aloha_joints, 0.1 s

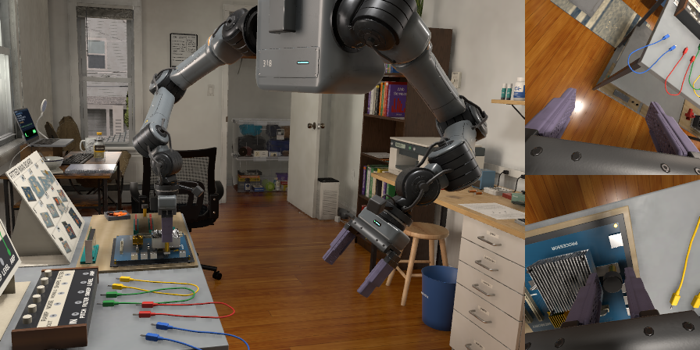R joints 29 62 -76 113 -57 -39 151, 257 -295 85, 0 0 -100, 43 90 0, 33. L joints -53 3 38 128 -62 -23 -137, 192 331 171, 53 -28 -80, -8 -96 28, 94. Torso joints 613. Camera 858 932 517, -60 -78 -18, -80 60 3
[-0.933, 0.059, 0.667, 2.242, -1.078, -0.397, -2.400, 1.00, 0.499, 1.080, -1.332, 1.969, -0.991, -0.684, 2.629, 0.36, 0.613]

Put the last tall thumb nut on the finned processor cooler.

[-0.933, 0.059, 0.667, 2.242, -1.078, -0.397, -2.400, 1.00, 0.503, 1.081, -1.334, 1.972, -0.993, -0.683, 2.603, 0.36, 0.613]
